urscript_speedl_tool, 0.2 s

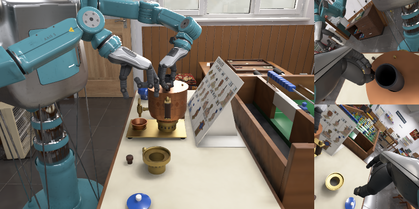R -48 240 633, 8 100 0, 99 -8 -9, 47, tips 15 4 124, 15 89 125, 6 44 74. L 38 295 878, -1 100 0, 68 0 73, 18, tips 16 -31 124, 24 -63 125, 7 -64 125. Base. Camera 529, 0 40 92, 100 1 0

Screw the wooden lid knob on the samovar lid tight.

speedl(in_tool([0.000, 0.000, 0.000, 0.00, 0.00, 0.00]), a=5) # right
rq_move(129) # right
set_thumb([0.000, 0.000, 0.000]) # right
set_index([0.000, 0.000, 0.000]) # right
set_middle([0.000, 0.000, 0.000]) # right
speedl(in_tool([0.002, -0.003, 0.000, 0.04, -0.02, 0.86]), a=5) # left
rq_move(246) # left
set_thumb([0.000, 0.000, 0.000]) # left
set_index([0.000, 0.000, 0.000]) # left
set_middle([0.000, 0.000, 0.000]) # left
set_base([0.000, 0.000, 0.00])
